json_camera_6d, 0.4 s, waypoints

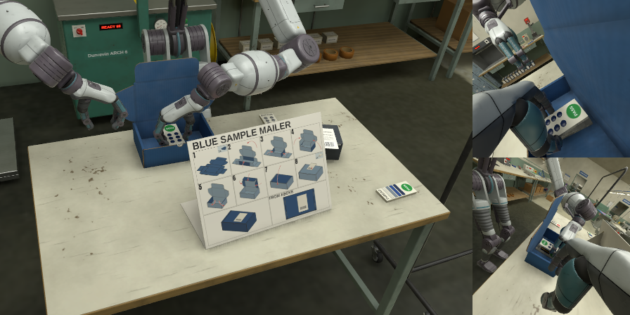R -407 -107 1453, -11 74 67, 93 -16 32, 51, tips 21 23 153, 30 94 154, 6 94 154. L -203 -67 1586, -10 74 66, 93 -16 32, 50, tips 23 -22 153, 30 -92 154, 6 -91 154. Base. Camera 1019, 8 -78 -62
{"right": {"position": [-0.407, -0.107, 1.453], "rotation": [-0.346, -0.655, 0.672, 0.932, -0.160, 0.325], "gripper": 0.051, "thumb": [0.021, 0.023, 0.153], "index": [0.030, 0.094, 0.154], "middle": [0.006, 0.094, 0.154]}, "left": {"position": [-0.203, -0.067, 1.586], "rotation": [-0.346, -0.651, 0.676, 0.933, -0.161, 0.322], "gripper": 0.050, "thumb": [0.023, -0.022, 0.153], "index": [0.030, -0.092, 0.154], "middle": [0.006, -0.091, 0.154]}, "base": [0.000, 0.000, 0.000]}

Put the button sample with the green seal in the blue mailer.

{"right": {"position": [-0.407, -0.106, 1.453], "rotation": [-0.346, -0.655, 0.671, 0.932, -0.160, 0.324], "gripper": 0.050, "thumb": [0.021, 0.022, 0.153], "index": [0.030, 0.093, 0.154], "middle": [0.006, 0.094, 0.154]}, "left": {"position": [-0.205, -0.043, 1.605], "rotation": [-0.346, -0.651, 0.675, 0.932, -0.160, 0.324], "gripper": 0.035, "thumb": [0.023, -0.030, 0.152], "index": [0.029, -0.086, 0.154], "middle": [0.006, -0.088, 0.154]}, "base": [0.000, 0.000, 0.000]}
